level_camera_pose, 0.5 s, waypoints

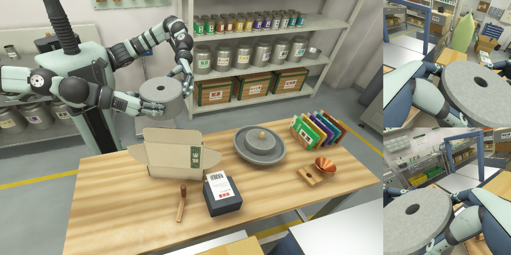R -125 350 490, 55 46 69, 75 9 -66, 81, tips 11 -18 100, 21 90 104, 5 90 106, -9 34 55. L -60 347 566, -59 50 -63, -76 -9 64, 81, tips 9 19 99, 21 -92 103, 5 -90 105, -8 -34 55. Base. Camera 747, 0 68 73, 100 0 0
R469588373555546569575509434081t500500500i500500500m500500500r500500500 L485587391441550437424491564081t500500500i500500500m500500500r500500500 B500500500

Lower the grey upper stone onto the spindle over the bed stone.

R487592394557545569574508433080t524538505i506481504 L499591405438549439427492567081t527461505i501535505m501508502
